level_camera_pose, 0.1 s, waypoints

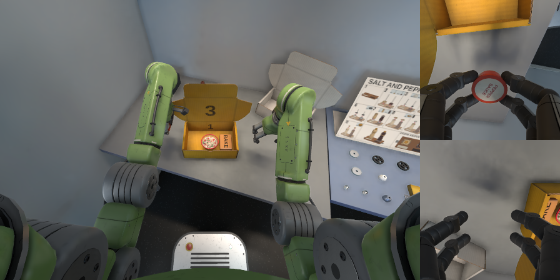R 225 583 394, 0 98 21, -100 0 -2, 59, tips 19 -38 147, 18 37 147, -18 38 147, -18 -38 146. L -188 583 441, -18 98 2, -14 0 -99, 30, tips 18 22 146, 18 -24 146, -18 -23 146, -18 21 146. Base. Head 0 57. Camera 723, 0 84 54, 100 0 0
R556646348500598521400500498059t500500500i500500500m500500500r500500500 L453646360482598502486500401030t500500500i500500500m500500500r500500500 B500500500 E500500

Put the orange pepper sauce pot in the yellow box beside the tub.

R556646348499598522400500497060i500499500 L473651360483599501490500401016t500490497i501512497m501512497r501489497 E503500
